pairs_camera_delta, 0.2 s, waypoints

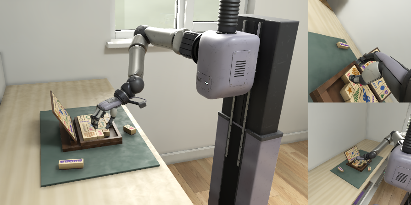R -193 86 1107, -32 93 16, -74 -14 -66, 37, tips 13 15 105, 20 64 105, 6 64 105, -9 34 55. Base. Camera 580, 3 -93 -37

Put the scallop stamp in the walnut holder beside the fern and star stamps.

position x=-19 y=+18 z=-35 rotation rx=+3.7 ry=-12.9 rz=-9.2 grip=+1 thumb thumb_x=+0 thumb_y=+0 thumb_z=+0 index index_x=+0 index_y=+0 index_z=+0 middle middle_x=+0 middle_y=+0 middle_z=+0 ring ring_x=+0 ring_y=+0 ring_z=+0 | base forward=+0 left=+0 turn_left=+0.0
